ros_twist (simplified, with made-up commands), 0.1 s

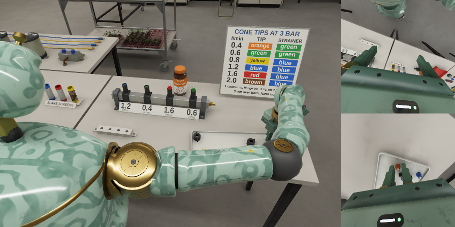R 383 -671 26, 0 0 -100, -87 -50 -1, 19. L 291 166 372, 1 0 -100, 0 100 0, 110. Base. Camera -195 -344 674, 75 6 -66, 5 -100 -4

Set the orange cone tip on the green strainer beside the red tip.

right_twist: {linear: {x: 0.005, y: -0.007, z: 0.000}, angular: {x: 0.01, y: 0.02, z: -0.03}}
right_gripper: {position: 0.016}
left_twist: {linear: {x: 0.000, y: 0.000, z: 0.000}, angular: {x: 0.00, y: 0.00, z: 0.00}}
left_gripper: {position: 0.110}
cmd_vel: {linear: {x: 0.000, y: 0.000}, angular: {z: 0.00}}
